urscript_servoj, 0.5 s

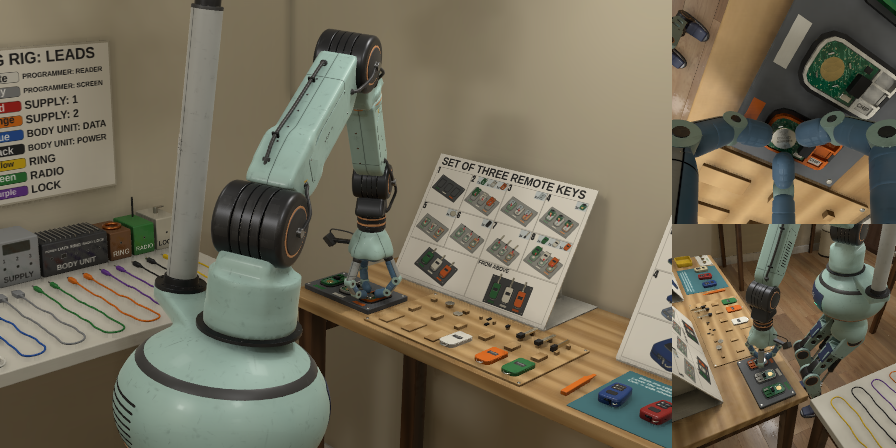R joints -44 45 97 -9 33 34, 357 375 17, 0 1 -100, 95 31 1, 21, tips 0 -19 133, 16 9 133, -16 9 133. Torso joints 287. Base. Camera -509 -1327 770, 40 87 -30, 91 -41 2
servoj([-0.7732, 0.7880, 1.6929, -0.1604, 0.5696, 0.5852])
rq_move(217)
set_thumb([0.000, -0.019, 0.133])
set_index([0.016, 0.009, 0.133])
set_middle([-0.016, 0.009, 0.133])
set_torso([0.287])
set_base([0.000, 0.000, 0.0000])

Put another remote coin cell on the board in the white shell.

servoj([-0.6653, 0.7573, 1.6180, -0.1219, 0.6646, 0.4382])
rq_move(216)
